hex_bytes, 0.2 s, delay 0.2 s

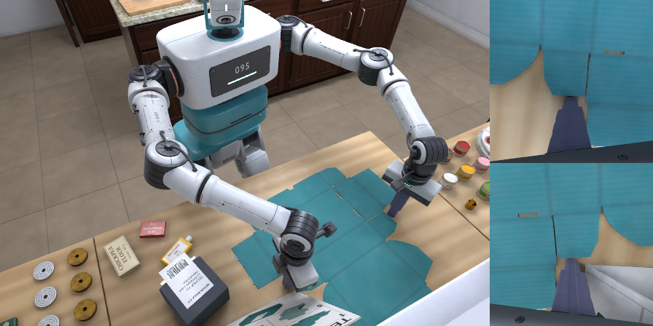R 100 814 312, 0 100 0, 35 0 -94, 0. L 425 814 519, 1 100 0, -70 0 71, 0. Base. Camera 826, -1 75 66, 100 1 0

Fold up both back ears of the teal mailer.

8058057F8800800800FF88007FE7F9800800800FEC800800800
